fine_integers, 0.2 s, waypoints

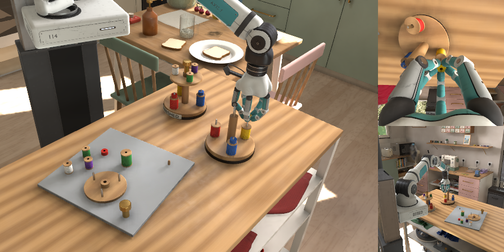R 640 412 110, 0 0 -100, 53 85 0, 16, tips 0 -15 146, 15 -5 145, 10 13 146, -10 13 146, -14 -5 146. Base. Camera 1370 -234 754, -69 41 -59, 48 88 5
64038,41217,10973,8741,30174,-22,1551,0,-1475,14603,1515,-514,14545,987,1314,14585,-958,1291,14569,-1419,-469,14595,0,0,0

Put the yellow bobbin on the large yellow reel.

63945,41044,10291,8742,30178,-28,134,0,-483,14021,132,-45,13785,248,44,13786,-208,30,13710,-114,112,13796,-50,-56,-1
